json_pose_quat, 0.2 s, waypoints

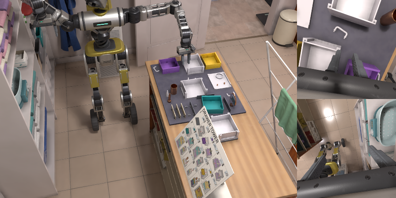R 322 -336 457, 0 0 -100, 0 -100 0, 110. L 353 518 127, 22 2 -98, 7 -100 -1, 30. Base. Camera 1946 -61 1547, -67 13 -73, 20 98 -1
{"right": {"position": [0.322, -0.336, 0.457], "rotation": [0.000, -1.000, 0.000, 0.000], "gripper": 0.110}, "left": {"position": [0.353, 0.518, 0.127], "rotation": [0.006, -0.993, -0.032, -0.111], "gripper": 0.030}, "base": [0.000, 0.000, 0.000]}

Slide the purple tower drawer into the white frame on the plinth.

{"right": {"position": [0.323, -0.336, 0.457]}, "left": {"position": [0.338, 0.481, 0.129], "rotation": [0.050, -0.935, -0.320, -0.144]}, "base": [-0.001, 0.000, 0.000]}
